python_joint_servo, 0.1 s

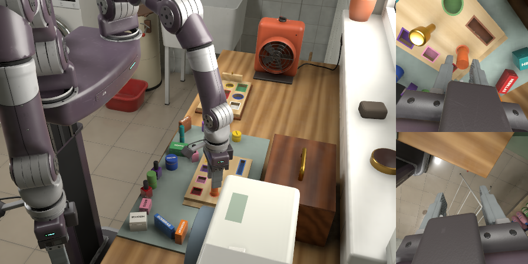R joints 58 31 25 111 0 13 -94, 234 -470 1062, 0 0 -100, 57 -82 0, 60. L joints -31 62 27 67 0 25 63, 441 -43 936, 0 0 -100, 52 -85 0, 31. Torso joints 924. Base. Camera 635 -853 1722, -23 77 -60, 95 30 1
right.servo_j([1.018, 0.542, 0.442, 1.932, 0.004, 0.223, -1.633])
right.gripper.move(0.060)
left.servo_j([-0.546, 1.081, 0.465, 1.164, 0.000, 0.431, 1.097])
left.gripper.move(0.031)
torso.move(0.924)
base.move(0.000, 0.000, 0.000)

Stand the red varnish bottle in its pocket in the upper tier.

right.servo_j([1.020, 0.542, 0.442, 1.932, 0.006, 0.222, -1.636])
left.servo_j([-0.595, 0.953, 0.512, 1.282, -0.001, 0.397, 1.233])
